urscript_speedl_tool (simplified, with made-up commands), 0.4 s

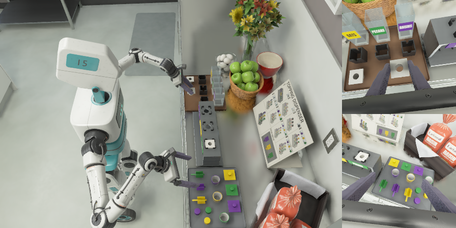R 53 1138 542, 71 69 15, 21 0 -98, 128. L 79 1266 1172, 58 82 0, 0 0 -100, 48. Base. Camera 2283, -3 79 61, 100 4 0

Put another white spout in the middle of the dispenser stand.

right: speedl(in_tool([0.000, 0.000, 0.000, 0.00, 0.00, 0.00]), a=5)
right: rq_move(0)
left: speedl(in_tool([0.070, 0.215, -0.092, 0.00, 0.00, 0.00]), a=5)
left: rq_move(178)
set_base([0.000, 0.000, 0.000])
